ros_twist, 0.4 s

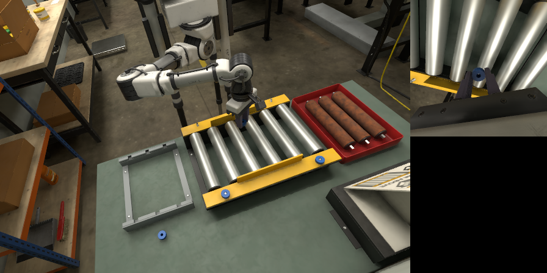R 613 38 167, 0 0 -100, 53 -85 0, 27. Base. Camera 1137 -170 768, -65 8 -76, 28 95 -15

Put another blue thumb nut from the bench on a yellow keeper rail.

twist: {linear: {x: -0.148, y: 0.229, z: 0.001}, angular: {x: 0.00, y: 0.01, z: 1.19}}
gripper: {position: 0.022}
cmd_vel: {linear: {x: 0.000, y: 0.000}, angular: {z: 0.000}}
